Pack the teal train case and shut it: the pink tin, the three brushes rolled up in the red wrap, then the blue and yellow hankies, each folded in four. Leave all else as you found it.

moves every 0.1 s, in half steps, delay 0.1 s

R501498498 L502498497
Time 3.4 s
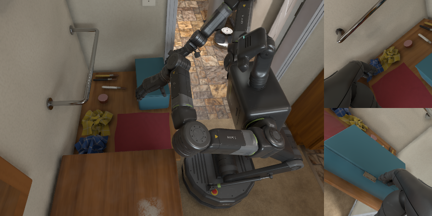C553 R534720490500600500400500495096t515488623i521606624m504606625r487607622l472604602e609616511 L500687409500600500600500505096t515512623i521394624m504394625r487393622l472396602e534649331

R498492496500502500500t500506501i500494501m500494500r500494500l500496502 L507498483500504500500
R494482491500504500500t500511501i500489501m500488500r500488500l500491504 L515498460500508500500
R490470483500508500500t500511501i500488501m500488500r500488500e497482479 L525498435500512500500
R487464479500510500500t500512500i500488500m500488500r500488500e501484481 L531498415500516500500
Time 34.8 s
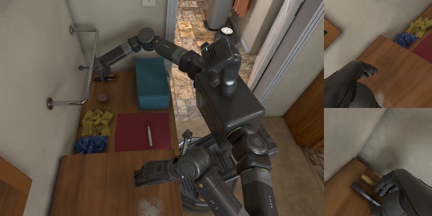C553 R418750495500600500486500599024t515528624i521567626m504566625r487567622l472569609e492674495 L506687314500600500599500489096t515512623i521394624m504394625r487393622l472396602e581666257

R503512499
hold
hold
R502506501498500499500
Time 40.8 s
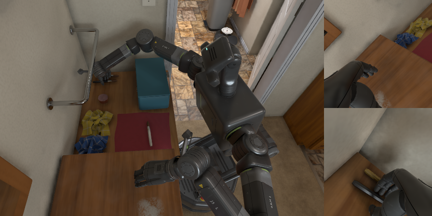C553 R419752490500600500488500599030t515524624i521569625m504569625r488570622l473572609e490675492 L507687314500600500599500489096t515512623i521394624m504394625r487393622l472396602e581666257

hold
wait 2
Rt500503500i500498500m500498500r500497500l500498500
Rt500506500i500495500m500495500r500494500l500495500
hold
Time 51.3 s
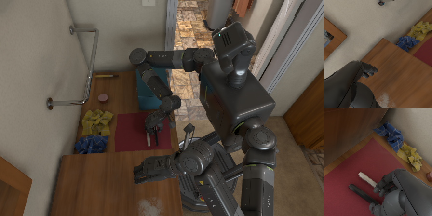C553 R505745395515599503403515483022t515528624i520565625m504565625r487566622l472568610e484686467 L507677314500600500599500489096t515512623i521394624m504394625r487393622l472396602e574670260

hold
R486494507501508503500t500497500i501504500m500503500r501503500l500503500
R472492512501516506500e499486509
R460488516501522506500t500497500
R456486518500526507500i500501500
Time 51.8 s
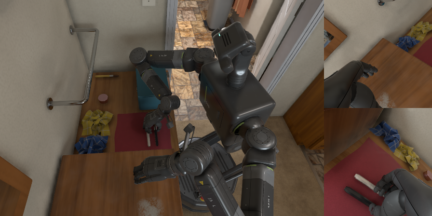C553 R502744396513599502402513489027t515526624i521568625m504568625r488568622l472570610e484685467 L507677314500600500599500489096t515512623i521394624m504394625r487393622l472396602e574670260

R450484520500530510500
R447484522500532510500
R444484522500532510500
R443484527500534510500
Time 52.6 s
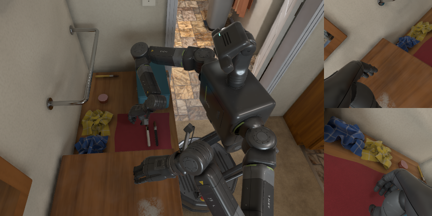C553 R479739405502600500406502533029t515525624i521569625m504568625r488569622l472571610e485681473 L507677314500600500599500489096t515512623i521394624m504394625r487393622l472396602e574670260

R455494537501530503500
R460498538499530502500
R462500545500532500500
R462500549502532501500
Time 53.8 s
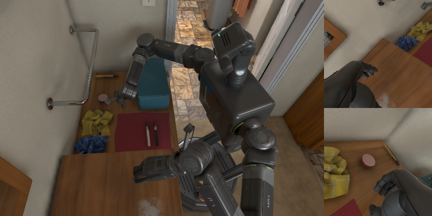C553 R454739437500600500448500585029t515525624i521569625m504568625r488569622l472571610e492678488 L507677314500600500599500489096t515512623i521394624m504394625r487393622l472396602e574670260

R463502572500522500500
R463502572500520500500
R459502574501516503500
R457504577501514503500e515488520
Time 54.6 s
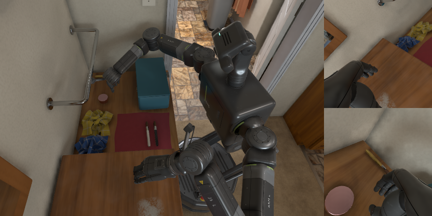C553 R437742469501600500473500596029t515525624i521569625m504568625r488569622l472571610e499676498 L507677314500600500599500489096t515512623i521394624m504394625r487393622l472396602e574670260

R450512594501510503500
R453512594502510501500
R458510583502508501500e491500492
R462510573500506500500
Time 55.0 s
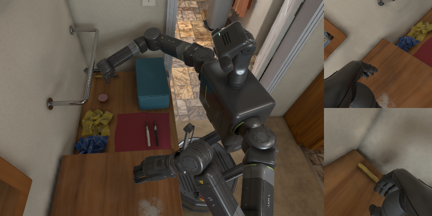C553 R426745489500600500480500598029t515525624i521569625m504568625r488569622l472571610e500677499 L507677314500600500599500489096t515512623i521394624m504394625r487393622l472396602e574670260

R468506558499506502500
R477504545
R490500525502502501500
hold
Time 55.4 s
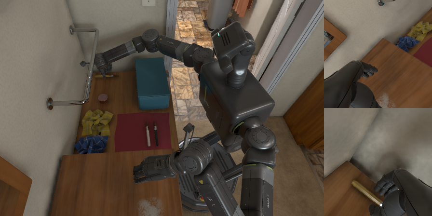C553 R419747502501600499484501599029t515525624i521569625m504568625r488569622l472571610e498677496 L506677314500600500599500489096t515512623i521394624m504394625r487393622l472396602e574670260

hold
R501498498
hold
hold
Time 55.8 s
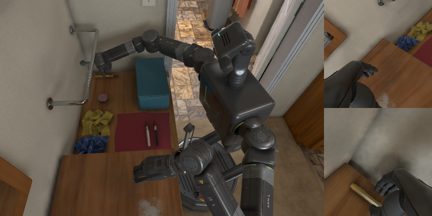C553 R419747503501600500484500599029t515525624i521569625m504568625r488569622l472571610e497678496 L507677314500600500599500489096t515512623i521394624m504394625r487393622l472396602e574670260

hold
hold
R502494497
hold
R502496497
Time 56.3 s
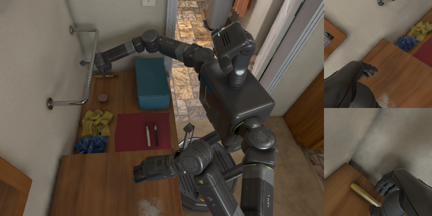C553 R419747503501600500484500599029t515525624i521569625m504568625r488569622l472571610e497678496 L506677314500600500599500489096t515512623i521394624m504394625r487393622l472396602e574670260

hold
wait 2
R503502499
R503510499
R503516499
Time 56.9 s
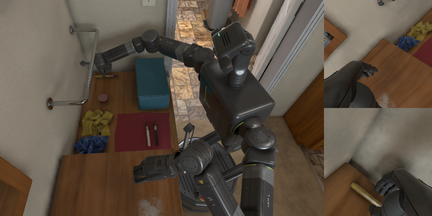C553 R419748503501600500484500599029t515525624i521569625m504568625r488569622l472571610e497678496 L507677314500600500599500489096t515512623i521394624m504394625r487393622l472396602e574670260

R504516498499502502500
R504514498
R503512499
hold
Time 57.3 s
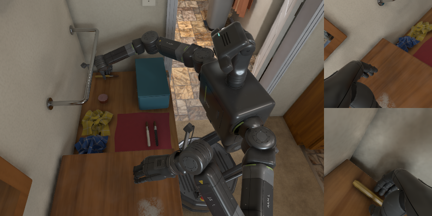C553 R419752503500600500485500599029t515525624i521569625m504568625r488569622l472571610e497679495 L506677314500600500599500489096t515512623i521394624m504394625r487393622l472396602e574670260

hold
hold
Rt500506500i500495500m500495500r500494500l500495500
hold
Ri500495500m500494500r500494500l500495500
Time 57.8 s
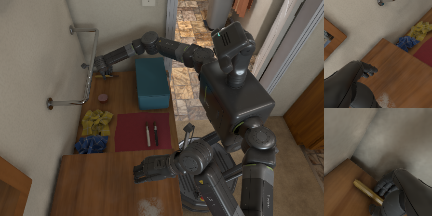C553 R419753503500600500485500599024t515527624i521566625m504566626r488566622l472569610e497680495 L507677314500600500599500489096t515512623i521394624m504394625r487393622l472396602e574670260

Rt500505500i500495500m500494500r500494499l500494500
Rt500504500i500495500m500494500r500494500l500494500
Rt500504500i500495500m500494500r500494500l500494500
Rt500501500i500499500m500499500r500495500l501494500
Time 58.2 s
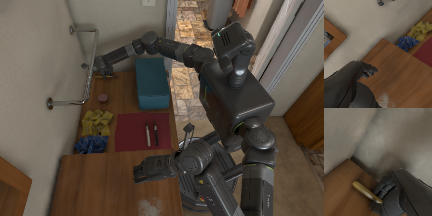C553 R419753503500600500485500599014t515532625i521561626m503560626r488559622l472561610e497680495 L506677314500600500599500489096t515512623i521394624m504394625r487393622l472396602e574670260

Rt501507498i500498499m501499499
Rt501513496i499495498m501498498r500498499
Rt501516495i499493498m501496498r500498499
Ri499492497m500496498
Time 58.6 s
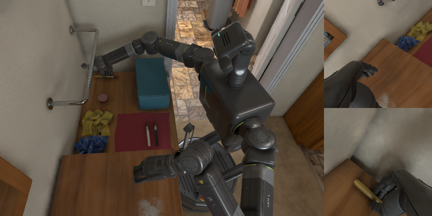C553 R419753503500600500485500599012t516533624i521561626m504559625r488556622l473556610e497680495 L506677314500600500599500489096t515512623i521394624m504394625r487393622l472396602e574670260

Ri500491497m500495498
hold
hold
R503482495
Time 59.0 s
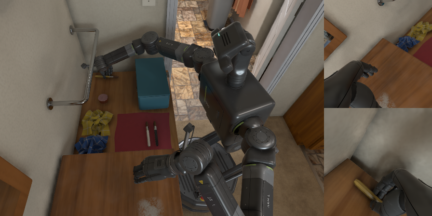C553 R419753503500600500485500599011t516534624i521561625m504559625r488556622l473556610e497680495 L507677314500600500599500489096t515512623i521394624m504394625r487393622l472396602e574670260

R506468492
R507458490
R511462488
R513472477500498500500
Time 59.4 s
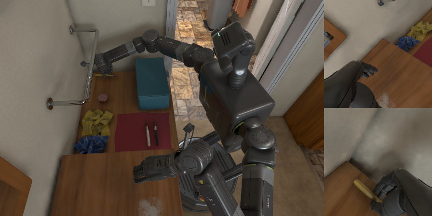C553 R420747501500600500485500599011t516534624i521561625m504559625r488556622l473556610e498678496 L507677314500600500599500489096t515512623i521394624m504394625r487393622l472396602e574670260

R518480466
R525486449500496500500e505488506
R533488430500494500500t499515495
R539490415500492500500
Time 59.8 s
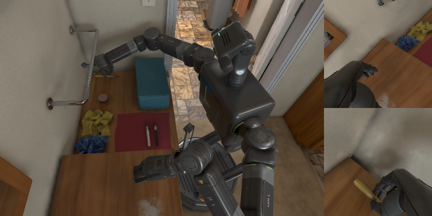C553 R424743493500600500483500599011t516534624i521561625m504559625r488556622l473556610e499676498 L506677314500600500599500489096t515512623i521394624m504394625r487393622l472396602e574670260

R544492407500490500500
R546492401500490500500
R549492393500488500500e484504482
R550494391501488498500e478502475
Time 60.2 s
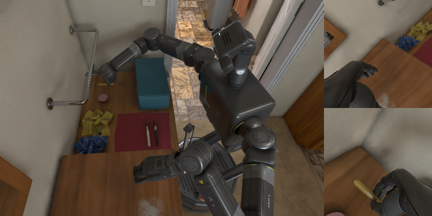C553 R433742473499600500476499597011t515534624i521561625m504559625r488556622l473556610e499676498 L507677314500600500599500489096t515512623i521394624m504394625r487393622l472396602e574670260

R548494394501486498500e478502473
R546494401498486499500
R543494408498484499500
R540496416498482499500
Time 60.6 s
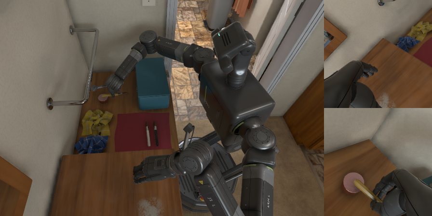C553 R442741452499600500467499594011t515534624i521561625m504559625r488556622l473556610e495677493 L506677314500600500599500489096t515512623i521394624m504394625r487393622l472396602e574670260

R535494417500480500500
R533494419501476498500e477504463
R533496419501472498500e477502460
R534496422500468500500e480502462
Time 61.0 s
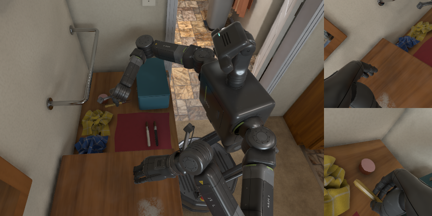C553 R449740435500600501452499588011t515534624i521561625m504559625r488556622l473556610e490679485 L507677314500600500599500489096t515512623i521394624m504394625r487393622l472396602e574670260

R533496423498466499500e481504463
R532496428498466499500e485504465
R533496433500464500500e486504467
R534496443500466500500e489502473
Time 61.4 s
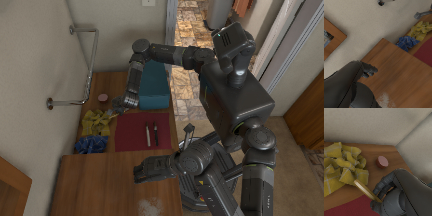C553 R456740419500600500432499574011t515534624i521561625m504559625r488556622l473556610e486680477 L507677314500600500599500489096t515512623i521394624m504394625r487393622l472396602e574670260

R535498452498466499500t498514495m500496499r500497499e492500480
R537498460498468499500
R539498464500468500500
R543500469500466500500
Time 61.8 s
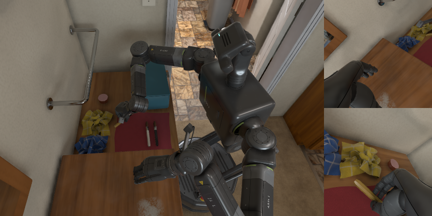C553 R463740409500600500417500555011t515534624i521561625m504559626r487556622l473556610e484680473 L507677314500600500599500489096t515512623i521394624m504394625r487393622l472396602e574670260

R544500472500464500500
R545500473500464500500
R545500473498464499500
R547502474498464499500e499496494
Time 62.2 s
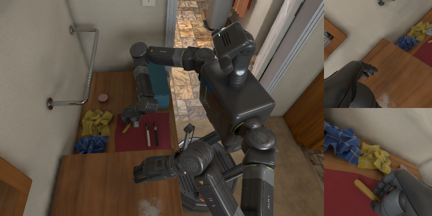C553 R472740403499600501405499532011t515534624i521560625m504559626r487556622l473556610e484680471 L507677314500600500599500489096t515512623i521394624m504394625r487393622l472396602e574670260

R546504478500464500500e497496493
R547502481500466500500e498500496
R547504484500466500500e499504497
R546504485500468500500e499502497
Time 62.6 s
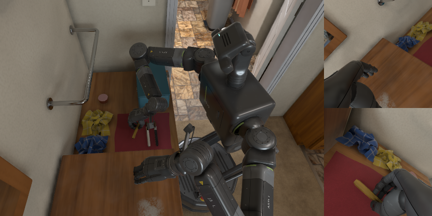C553 R481741398500600501400500507011t515534624i521560625m504559626r487556622l473556610e483680470 L507677314500600500599500489096t515512623i521394624m504394625r487393622l472396602e574670260

R542506488498472499500
R540506491498476499500
R538506494500480500500
R537508499500482500500
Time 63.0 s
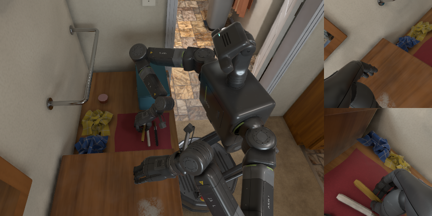C553 R490743395500600500401500488011t515534624i521560625m504559626r487556622l473556610e483681470 L507677314500600500599500489096t515512623i521394624m504394625r487393622l472396602e574670260

R537512499500484500500
R536518500500486500500
R533522501500488500500e501514491
R528520502500490500500
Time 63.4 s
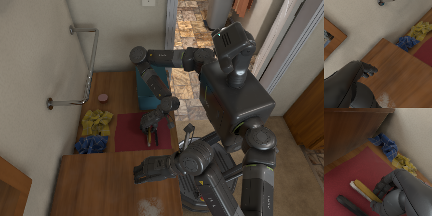C553 R497746395499600500403500477011t515534624i521560625m504559626r487556622l473556610e484684469 L507677314500600500599500489096t515512623i521394624m504394625r487393622l472396602e574670260

R523514501500492500500
R514506500
hold
hold
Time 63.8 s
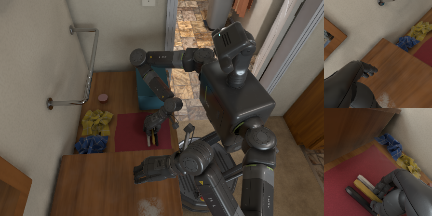C553 R501749395499600500404500472011t515534624i521561625m504559626r487556622l473556610e484686467 L507677314500600500599500489096t515512623i521394624m504394625r487393622l472396602e574670260

hold
Rr501496498
Rt499510497i500494498m500497499r501497499
R499498502t500504499i500498499m500499499r500499500
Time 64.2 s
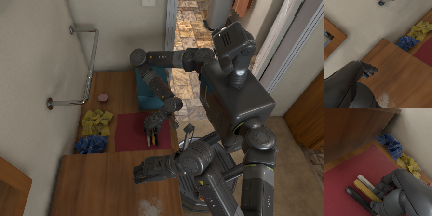C553 R501749395500600500404500472011t515534624i521561625m504559626r487556622l473556610e484686467 L507677314500600500599500489096t515512623i521394624m504394625r487393622l472396602e574670260

R496498502t500499500i500501500m500501500r500501500l500501500
Rt500499500i500502500m500502500r500502500l500502500
Rt500498500i500502500m500502500r500502500l500503500
Rt500498500i500502500m500503500r500503500l500503500
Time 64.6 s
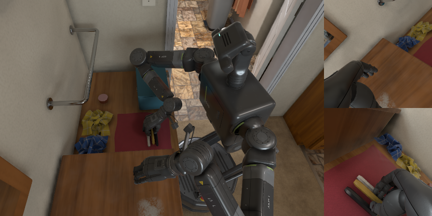C553 R500749395500600501404500472015t515532624i521562625m504560626r487558622l473558610e484686468 L507677314500600500599500489096t515512623i521394624m504394625r487393622l472396602e574670260

Rt500496500i500503500m500503500r500503500l500504500
Ri500502500r500503500
Ri500501500
Rt500498500
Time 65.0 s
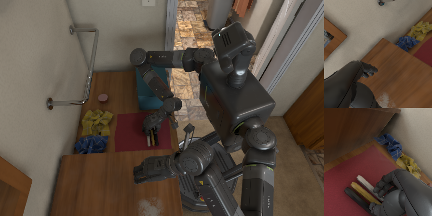C553 R500749395500600501404500472021t515529624i521565625m504564626r487561622l473562610e484686468 L507677314500600500599500489096t515512623i521394624m504394625r487393622l472396602e574670260

hold
hold
hold
Rt499499500
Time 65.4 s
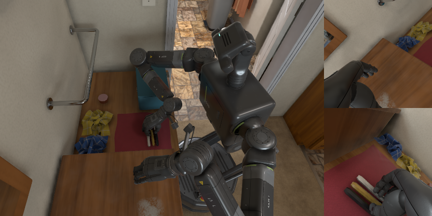C553 R500749395500600501404500472022t515528624i521565625m504564626r487562622l473562610e484686468 L507677314500600500599500489096t515512623i521394624m504394625r487393622l472396602e574670260

hold
R501500503
hold
hold
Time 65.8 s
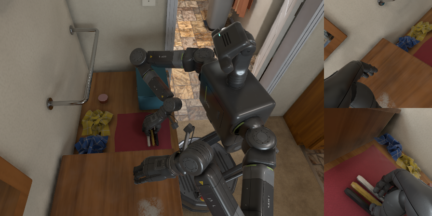C553 R500749395500600500404500472022t514527624i521565625m504564626r487562622l473562610e484686468 L507677314500600500599500489096t515512623i521394624m504394625r487393622l472396602e574670260

Rt500501500
hold
hold
hold
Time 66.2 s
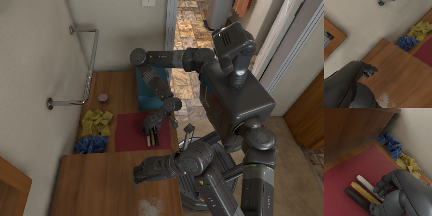C553 R500749395500600500404500472021t514528624i521565625m504564626r487562622l473562610e484686468 L507677314500600500599500489096t515512623i521394624m504394625r487393622l472396602e574670260

R499492502502502494500
R496482502503502488500
R494470501503502485500m500502500r500502500l500502500
R493466500502502487500r500504500l500506500
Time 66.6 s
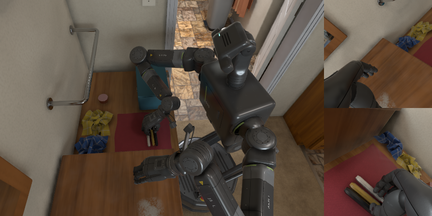C553 R500747395505600502404506473021t514528624i521565625m504564626r487562622l473562610e484684469 L507677314500600500599500489096t515512623i521394624m504394625r487393622l472396602e574670260

R483460503t501500500m500501499e499464512
R472456510499504502500e500462522
R455450516498504506500e506458533
R442446521499502509500
